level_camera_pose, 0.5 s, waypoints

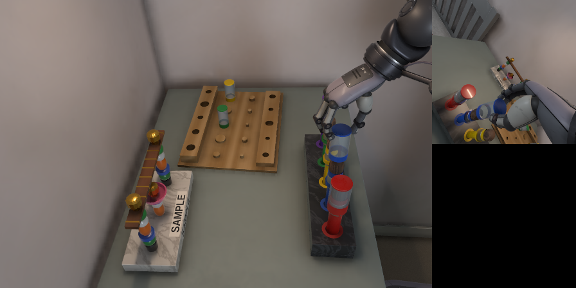R 169 437 477, 0 100 0, -100 0 -8, 27, tips 13 19 104, 20 59 105, 5 59 105, -8 36 47. Base. Camera 687, -7 68 73, 99 10 0
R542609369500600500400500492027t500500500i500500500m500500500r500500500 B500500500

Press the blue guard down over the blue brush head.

R542611369500600500400500491012t500508498i499497499m500496498
